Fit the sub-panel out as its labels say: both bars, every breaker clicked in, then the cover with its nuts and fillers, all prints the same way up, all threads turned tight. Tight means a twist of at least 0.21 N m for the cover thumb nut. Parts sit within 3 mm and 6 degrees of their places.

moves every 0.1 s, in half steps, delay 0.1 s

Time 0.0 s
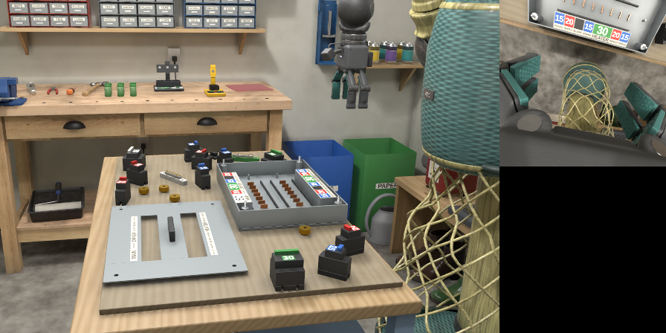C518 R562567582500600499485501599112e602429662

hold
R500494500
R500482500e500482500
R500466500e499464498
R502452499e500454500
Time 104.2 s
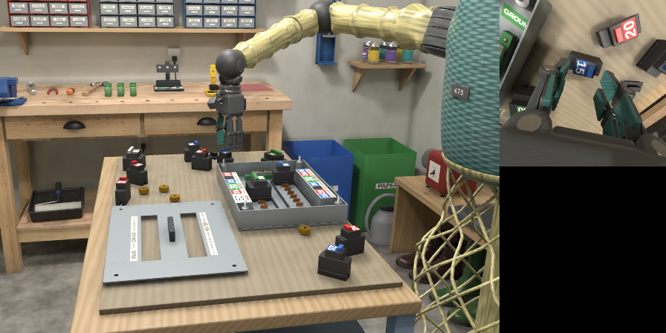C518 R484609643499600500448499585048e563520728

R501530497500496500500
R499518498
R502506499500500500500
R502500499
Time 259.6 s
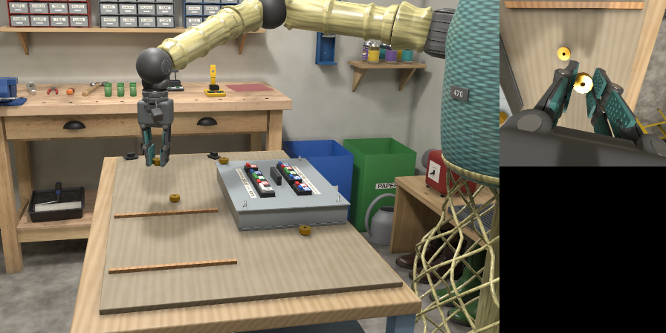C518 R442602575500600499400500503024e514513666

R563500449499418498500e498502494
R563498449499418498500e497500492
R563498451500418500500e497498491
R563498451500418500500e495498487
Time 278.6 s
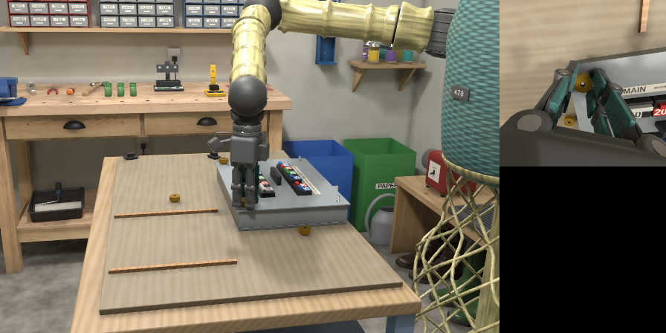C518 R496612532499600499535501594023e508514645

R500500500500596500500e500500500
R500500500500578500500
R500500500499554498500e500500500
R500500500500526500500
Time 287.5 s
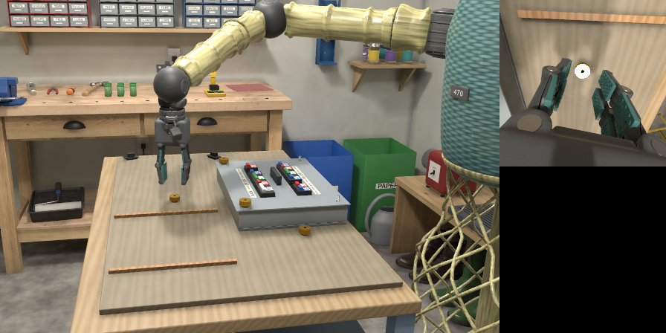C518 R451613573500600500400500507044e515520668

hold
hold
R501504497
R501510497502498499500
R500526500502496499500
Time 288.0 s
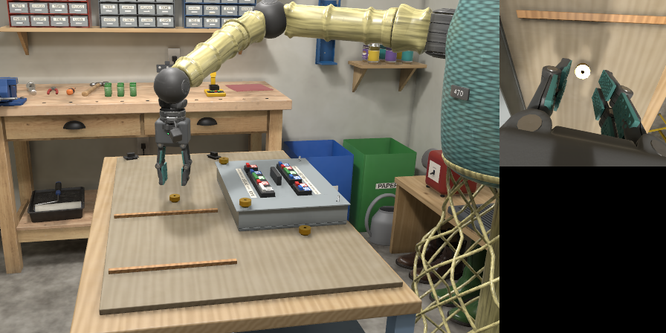C518 R451614573500600500400500507044e515520668

R500540500
R502546499
R499542498e496528495
R499530498
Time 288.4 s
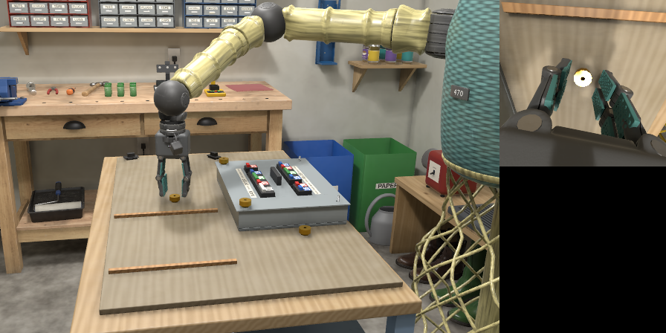C518 R451622573500600500400500505044e514523666

R502518499
hold
hold
hold
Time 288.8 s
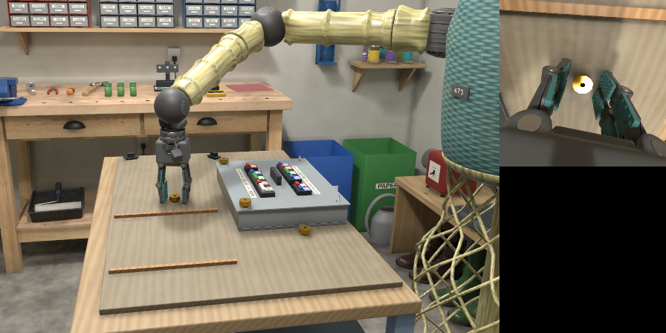C518 R451626573500600500400500505044e513526666

R500498500500500500473
hold
hold
hold
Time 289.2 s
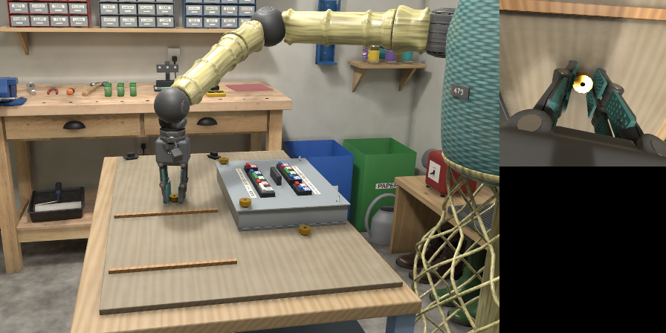C518 R451625573500600500400500505025e513526666

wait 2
R502498499500500500490
R502492499
R499478498
R499462498
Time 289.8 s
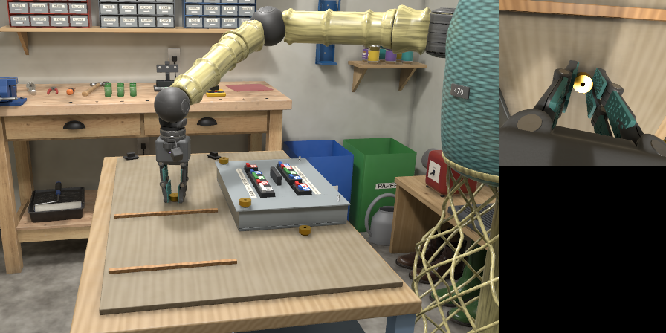C518 R451624573500600500400500505024e513526666

R502450499
R502444499e506478513
R501454497e505484509
R500472500e501494502
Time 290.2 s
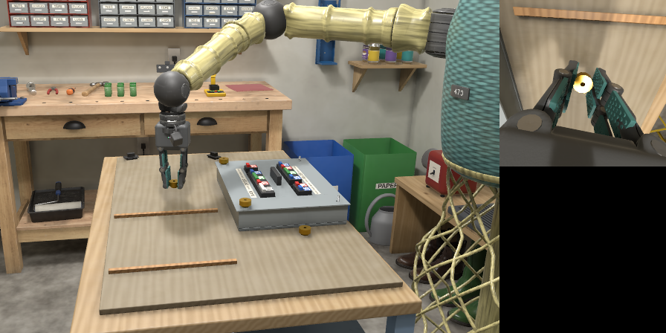C518 R451614573500600500400500505024e514521667

R499486498e501498502
Re500498500
R502500499
hold
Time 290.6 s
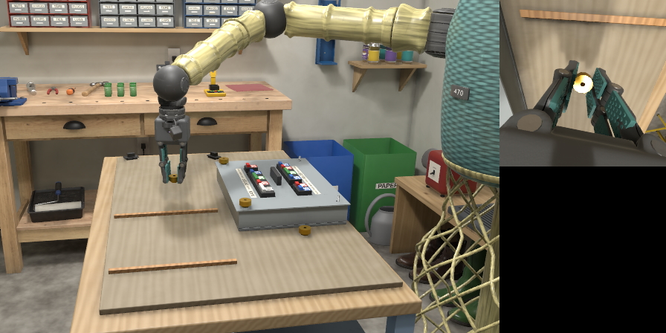C518 R451612573500600500400500505024e514520668

hold
R500492500
R502484499500498500500
R508468497500494500500
R515456495500488500500
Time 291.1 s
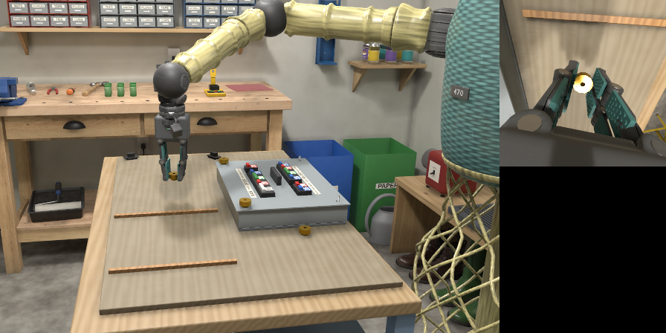C518 R451610573500600500400500504024e515519668

R528458490500474500500e506486513
R547472484499460498500
R567488479499444498500
R580496475500432500500e506494513
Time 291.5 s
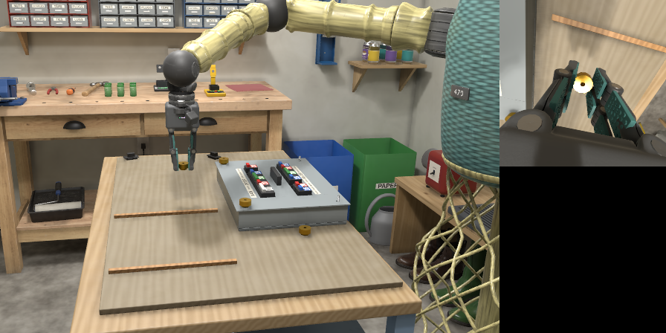C518 R459602570500600500402500481024e516516671

R590498473500424500500e506498513
R594498472501420497500e503502508
R594498472501420497500e501498504
R593502470499420498500e501498502
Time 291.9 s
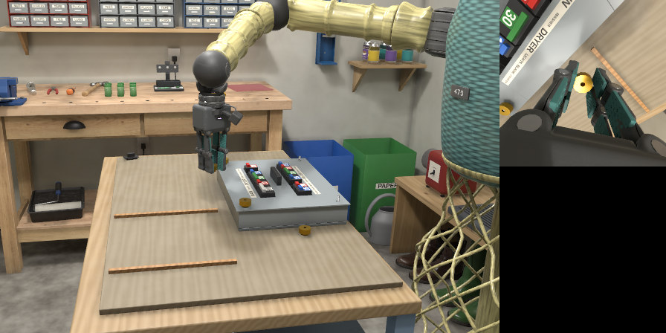C518 R478602565500600501428500431024e517515673

R594500472499420498500e500500500
R596498471499418498500e497494492
R594498472499420498500e495492487
R596500471499420498500e494500487
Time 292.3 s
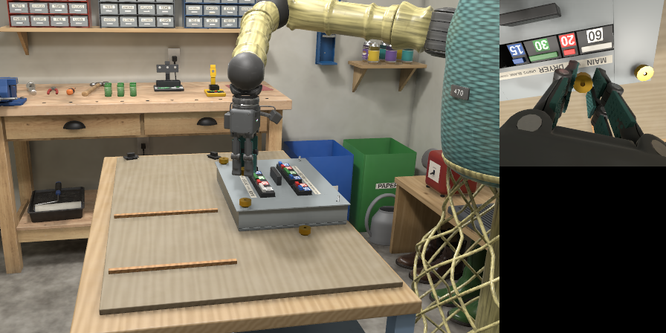C518 R498602558500600500481500402024e517514673

R593500470499420498500e491500480
R591500471500420500500e489496474
R594500472500418500500e488496466
R594498472499420498500e488496464
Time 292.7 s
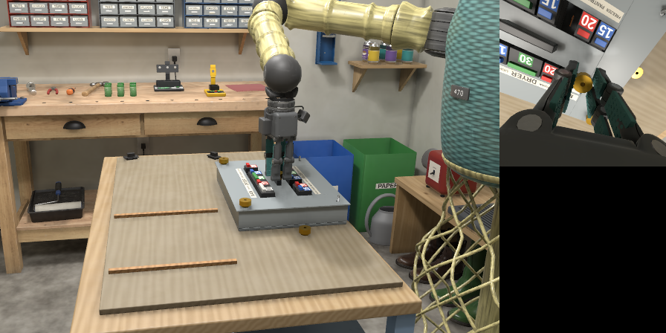C518 R518602552499600500540501408024e515513668

R596498471499420498500e485496456
R592498473499420498500e484496455
R586500473499426498500e485496450
R578502475499432498500e486498452
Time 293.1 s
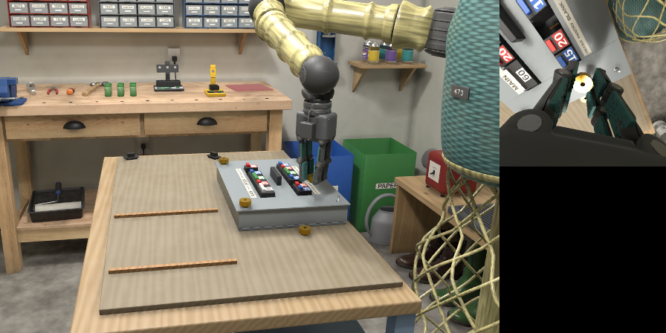C518 R538602546499600500585501447024e512512660

R559506482500448500500e488502458
R542512488500464500500e491506467
R525518493499478498500e494508483
R511516496499490498500e497512491
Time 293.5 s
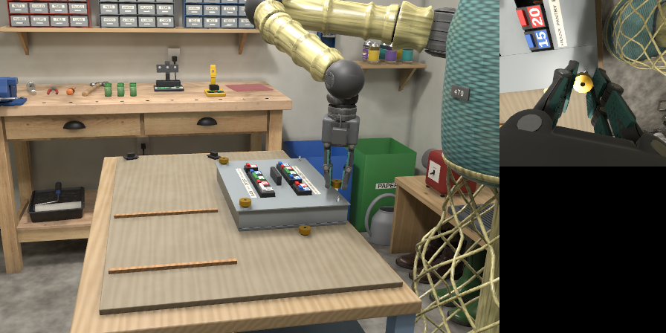C518 R550604543499600500598501479024e509512650

R504508499
hold
R500500500
hold
hold
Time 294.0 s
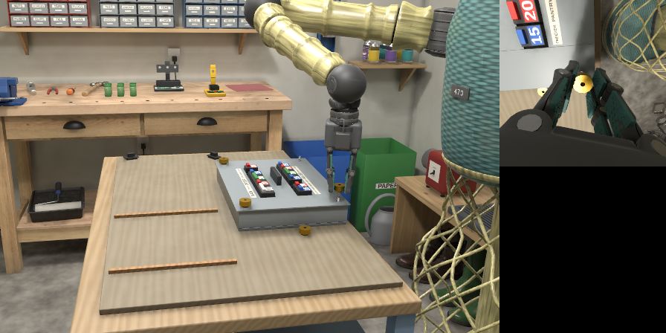C518 R551606542500600500598500482024e509514649

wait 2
R501500497
R501506497
R499512498
R500514500
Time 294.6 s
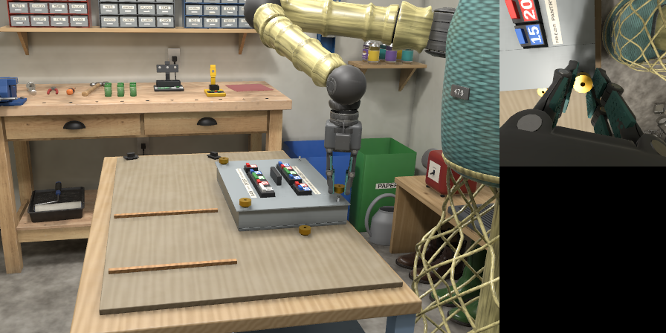C518 R551607542500600500598500482024e509514649

R502514499
R502516499
R500516500
R500512500
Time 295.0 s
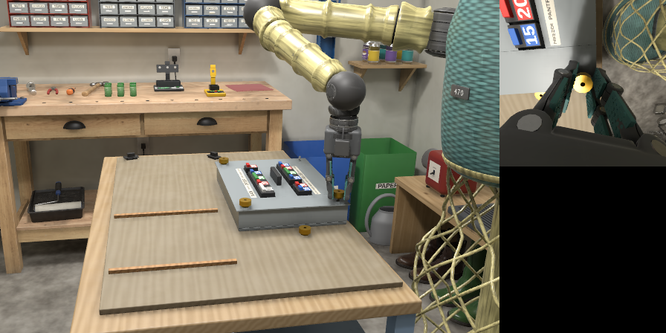C518 R551610542500600500598500482024e508515648

R501506497e499510498
R499504498
hold
hold
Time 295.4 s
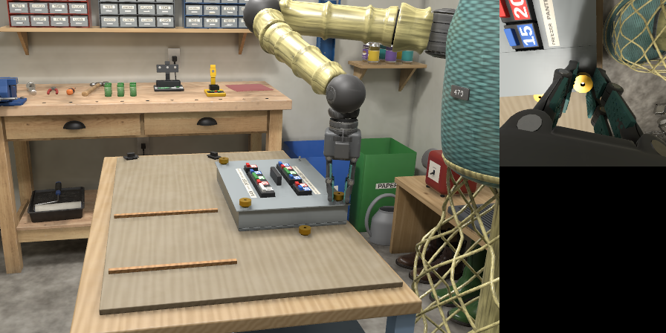C518 R551611542500600500598500481024e508517648

R499500498
hold
hold
hold
R500500500
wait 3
R499502498500524500506
R499504498500550500500e500510500
R499504498500578500500e501518502
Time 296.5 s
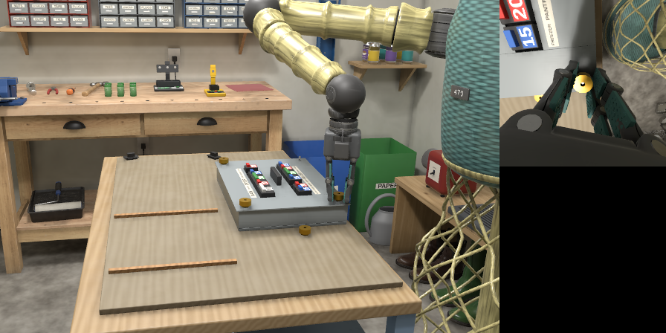C518 R551611542500600500598500480024e508517648

R499504498500596500500e501524504
R499504498500604500500e501526508
R499504498500608500500e502528506
R501504497500608500500e501526504
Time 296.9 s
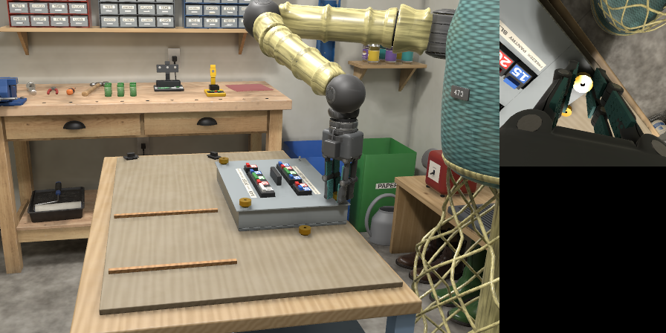C518 R551611542500600500569500428024e508521649

R501504497500606500500e501524504
R501504497502608499500e499520504
R501504497502608499500e499520504
R501504497500608500500e502524506
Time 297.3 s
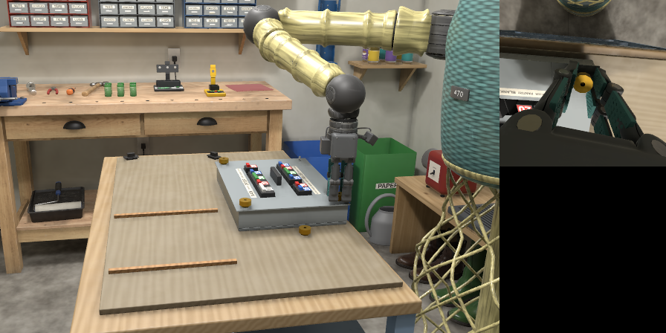C518 R551611542500600500487500401024e509525651

R501504497500606500500e502524506
R501504497500606500500e502526506
R501504497500608500500
R501504497499608498500e504526505
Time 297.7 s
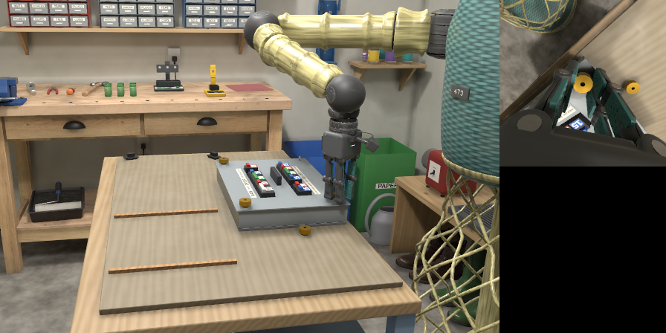C518 R551612543500600500421500439024e509529652

R501504497499606498500e504532507
R501504496499608498500e504530505
R501504496500608500500e503526501
R501504496500608500500e502524506
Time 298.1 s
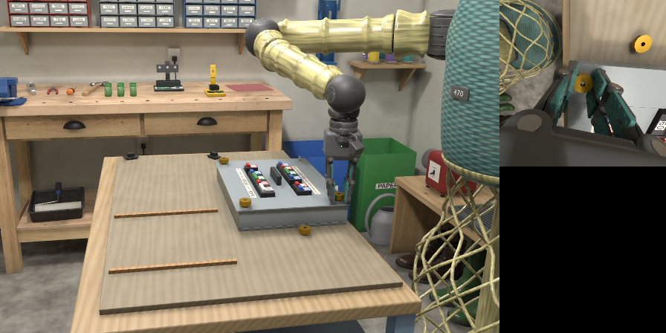C518 R551612543500600499400500503024e510534653

R501504496499608498500e503526509
R501504496499608498500e504526505
R501504496500608500500e503528503
R501502496500606500500e503530509
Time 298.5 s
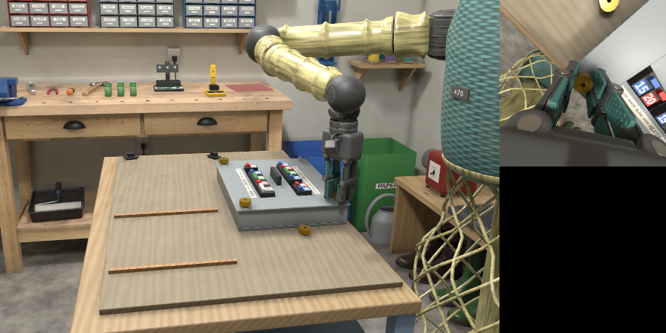C518 R551612543500600500433500574024e510539654

R501502496498608501500
R501502496498608501500e506530504
R501502496500606500500
R501502496499592498500e506528504
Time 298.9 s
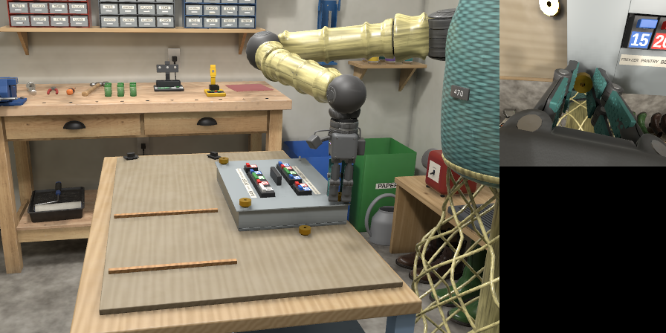C518 R551612543499600500505500600024e511544655

R501502496497572499500
R501502496498542501500
R501502496500516500500
hold
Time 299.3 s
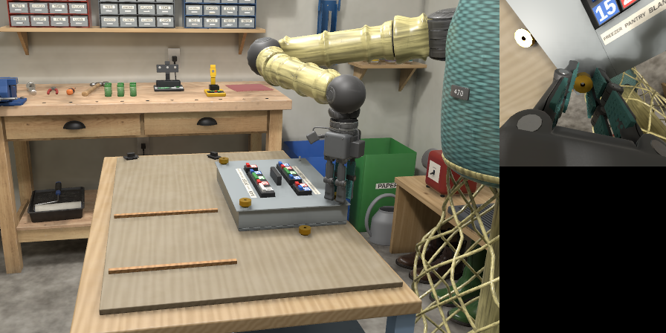C518 R551612543500600500562500578024e512547656

hold
R499500498
hold
hold
hold
R500500500
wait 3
R499500498500476500511
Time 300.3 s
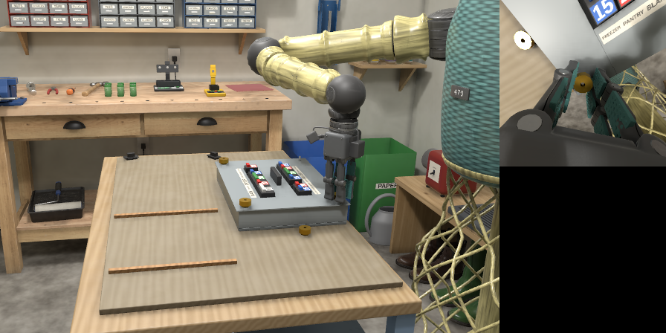C518 R551612543500600500564500577024e512547656

R501502497500448500500e497490497
R501502497498422501500
R502502499498404501500e497482499
R500498500500396500500e496478495
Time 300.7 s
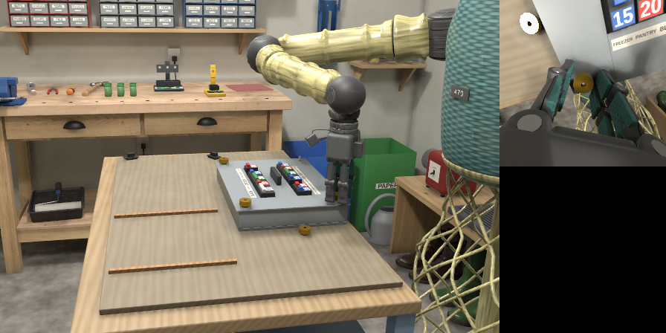C518 R551612542500600499534501594035e511545655

R500500500500396500500e496476495
R500500500500394500500e496476495
R500498500500394500500e497480497
R502498499498396501500
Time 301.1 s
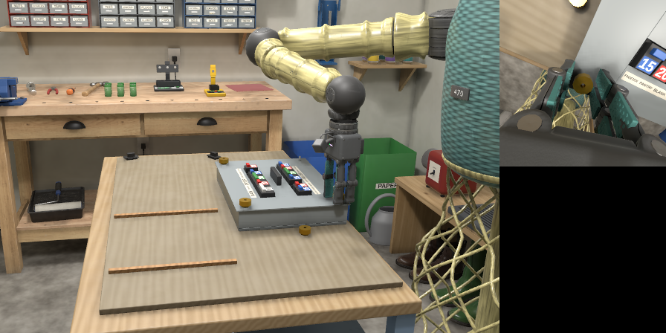C518 R551612542500600499458500591035e510540655

R500498500498396501500e497476499
R500500500500396500500
R500500500500396500500e497478492
R499498498500396500500e497482492
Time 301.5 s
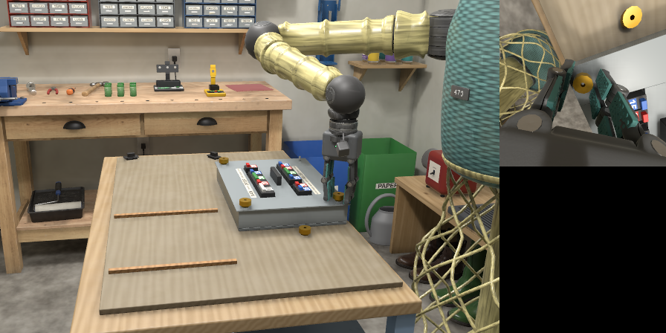C518 R551612543500600499410501544035e510535654

R500500500500394500500e497480492
R500498500498394501500e499480496
R502498499498396501500
R500498500500398500500e497478492
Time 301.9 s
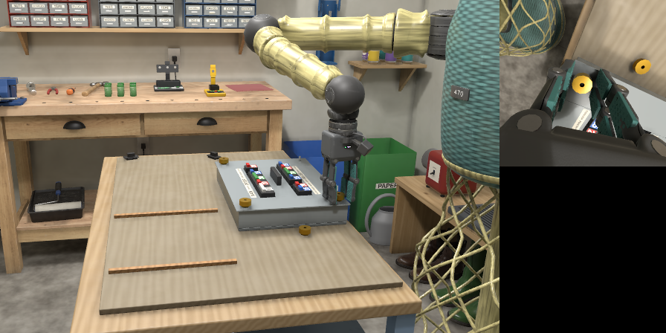C518 R551612542501600500405500468035e509530653

R500500500500396500500e498484494
R500500500500396500500e498484494
R500498500498396501500
R502498499498396501500e499478492
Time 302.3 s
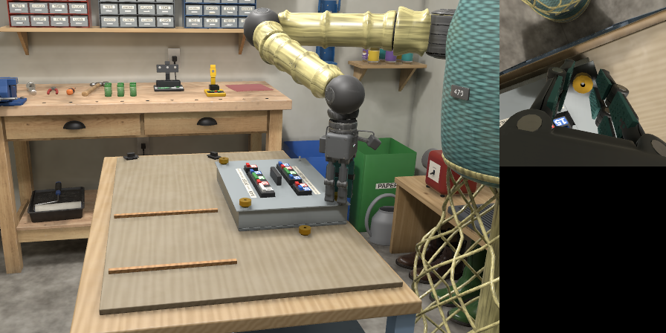C518 R551612542501600500455500411035e509526651

R502500499500394500500e498482494
R500500500500396500500e499484492
R498498501500398500500e500484494
R500498500500396500500
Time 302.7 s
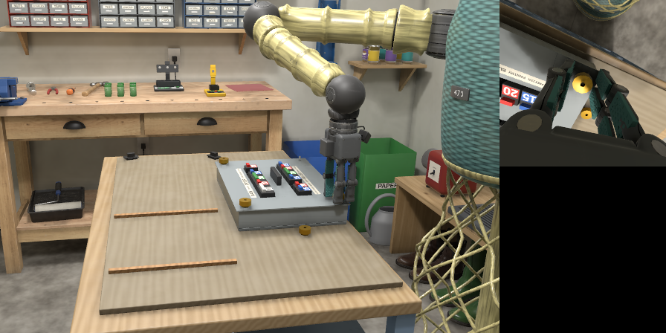C518 R551612542500600500540500408035e508521650

R502498499498394501500e500478494
R502498499498396501500e501484496
R500502500500410500500
R500500500500428500486e500486494
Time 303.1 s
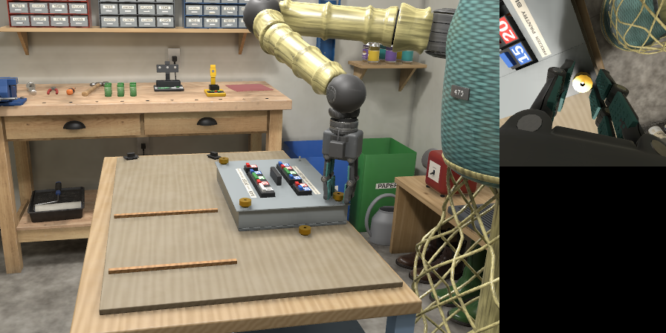C518 R551611542500600500593500463035e508517648

R499498498500472500500
R502500499500524500500e499508504
R500500500500566500500e500514506
R500500500500590500500e501520504
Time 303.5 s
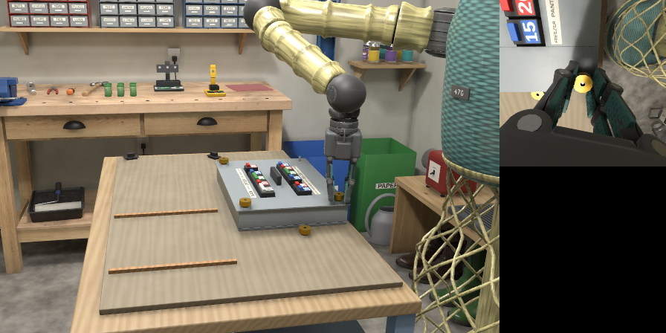C518 R551611542500600500599500488024e508516648

R500500500502602499500e500522506
R500500500502606499500e500522506
R500500500500606500500
R500500500500606500500e501520510
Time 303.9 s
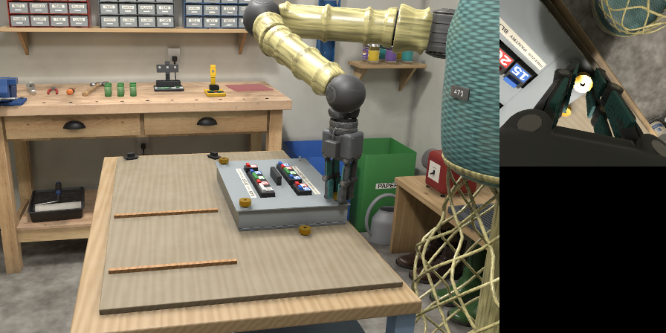C518 R551611542500600501563500423024e508520649

R500500500500604500500e503526508
R500500500500604500500e501520510
R500500500500604500500e502516506
R500500500502604499500e499520504
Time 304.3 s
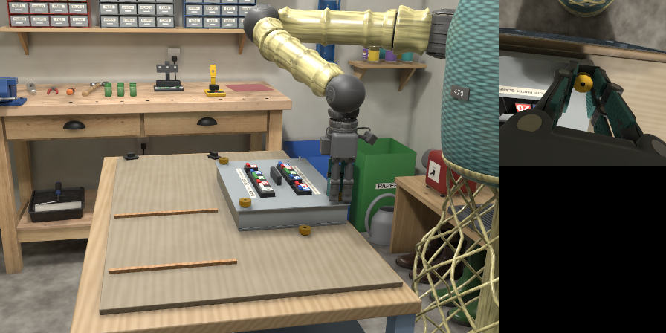C518 R551611542500600500491500400024e509524651

R500500500502604499500e502524506
R500500500500606500497e503522508
R500500500500606500500e503518508
R502500499500606500500e503524503
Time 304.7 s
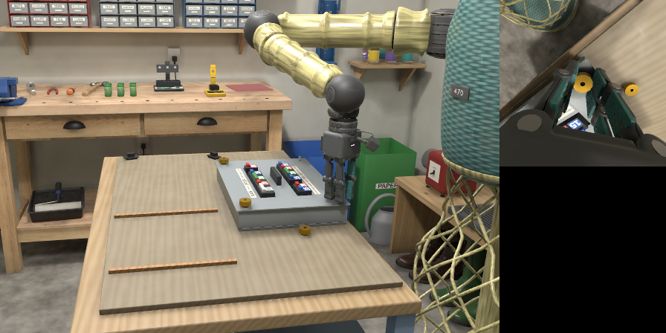C518 R551611542501600500423500436024e509529652

R502500499502604499500
R502500499502604499500e501520504
R501500497500604500500e503526508
R501500497500604500500e503526503
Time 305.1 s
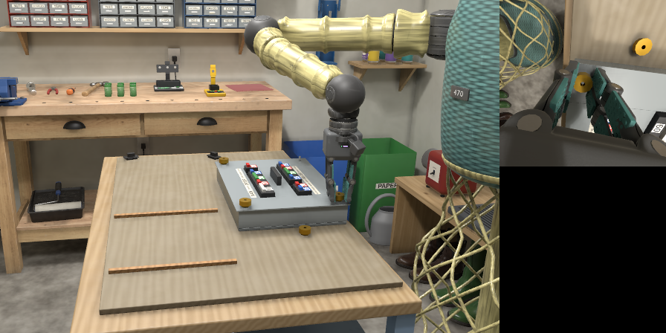C518 R551612543500600500400500508023e509533653

R501500497500604500500e502522506
R501500497500606500500e503524503
R501500497500604500500
R501500497499604498500e504522505
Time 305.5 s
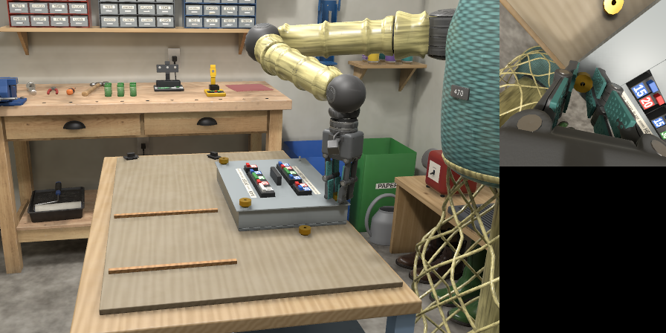C518 R551612543499600499435500576023e510538654

R501500497499606498500e504526507
R501500497500604500500e504528505
R501500497500604500500e504526505
R501500497500596500500e504524501
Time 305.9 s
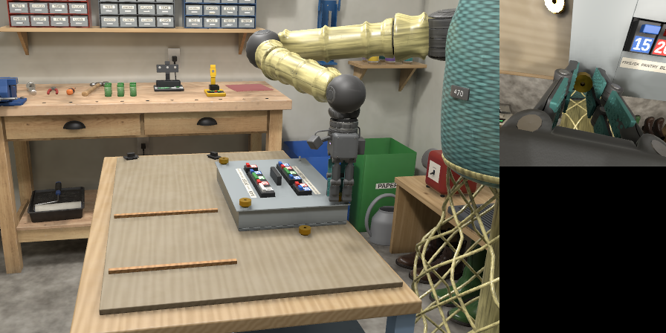C518 R551612543499600500507500600023e511543655

R501500497500580500500
R501500497500554500500
R501500497499526498500
Re503512503
